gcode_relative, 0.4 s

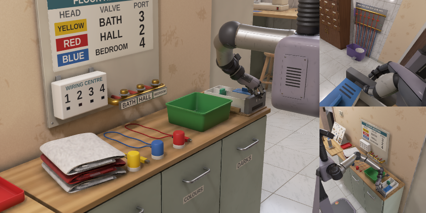R 403 -407 71, 4 -52 -85, -100 -2 -3, 22, tips 11 24 104, 17 58 106, 3 59 106, -9 34 55. Base. Camera -411 1186 619, 61 -73 -32, -77 -64 -1

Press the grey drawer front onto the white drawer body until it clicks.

G91 G1 X-4.2 Y22.7 Z53.7 A0.0 B0.0 C-5.8 S50.5
M100 (thumb) 0.9 -13.9 0.0
M100 (index) 2.1 11.2 -1.1
M100 (middle) 2.3 10.7 -0.9
